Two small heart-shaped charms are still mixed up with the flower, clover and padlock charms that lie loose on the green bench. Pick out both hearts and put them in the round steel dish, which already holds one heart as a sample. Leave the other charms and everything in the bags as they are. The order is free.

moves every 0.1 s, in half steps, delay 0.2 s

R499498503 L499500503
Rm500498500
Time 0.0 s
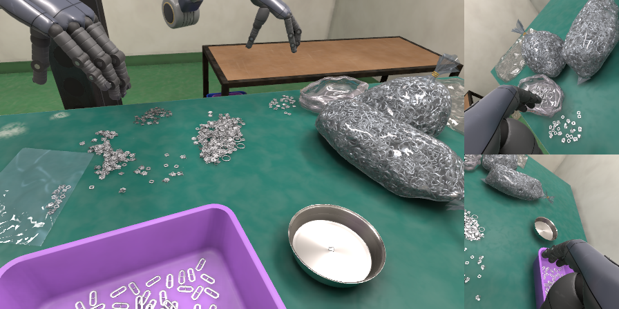C538 R449548347500600500599500488096t515488623i521606624m504606625r487607622l472604602e377533396 L528567451500600500401500512096t515512623i521394624m504394625r487393622l472396602e461561505

Ri498500500m500481499r500489501l500498501
Ri496500500m500456485r500458494l502476507
Ri495500500m502446462r502437467l506446496
Rm502460457r503451448l507440468
Ri498500500m502483470l505463455
Rl501490466
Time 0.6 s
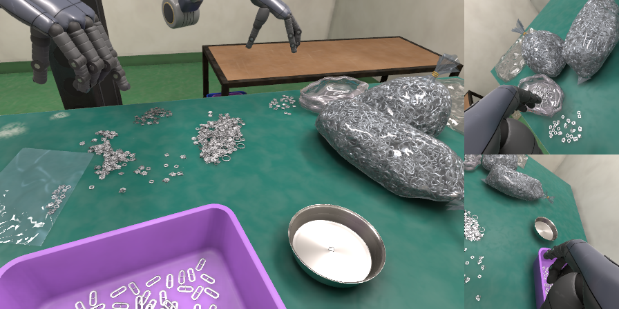C538 R449548347500600500599500488080t515488623i517606624m504560608r488561612l474575609e377532396 L528567451500600500401500512096t515512623i521394624m504394625r487393622l472396602e461561505

Rm500499494l500500486
Rt500501500i500499500m500500495r500500495l500501494
R498506505500498500500t500509501i500491501 L500496511
R498514510500494500500t500514501i500488501 L501490523
R497524514500490500500t500514499i500485495 L502486540
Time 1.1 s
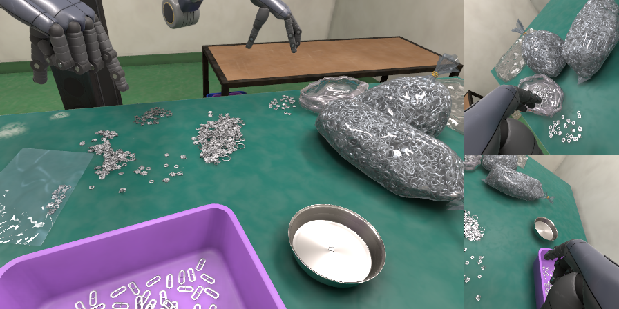C538 R449548347500600500599500488071t515488623i515605624m506543576r490540569l478538562e377532396 L528567451500600500401500512096t515512623i521394624m504394625r487393622l472396602e461561505

R497532519500484500500t500512493i500486489 L504482555
R496540521499478498500t500513485i500487483 L506478565
R493546525500476500500t501510485i501489488 L506476569
R494550527500474500500t501511489i501490494 L505478563
R495552528500474500500t501511495i501490499 L505484552
